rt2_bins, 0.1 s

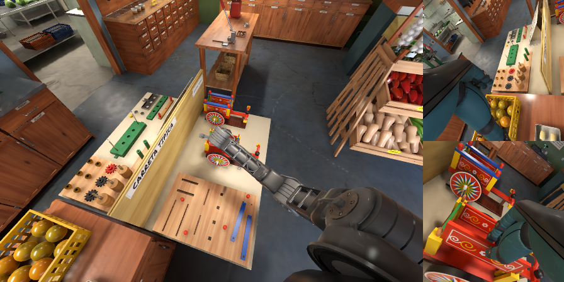R 511 -468 1078, 2 -2 -100, 35 -94 3, 1, tips 14 38 125, 24 53 126, 5 55 125, -10 43 56. L 420 401 1542, 0 0 -100, -88 47 0, 96, tips 15 12 123, 21 -106 124, 4 -106 125, -13 -107 122. Base. Head -48 55. Camera 209 -54 1806, 39 -43 -81, -74 -67 0

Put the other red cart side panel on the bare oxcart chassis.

0 128 128 119 128 128 128 255 128 128 128 128 128 128 128 128 128 128 128 128 128 128 128 128 128 128 0 128 128 128 128 128 128 128 128 128 128 128 128 128 128 128 128 128
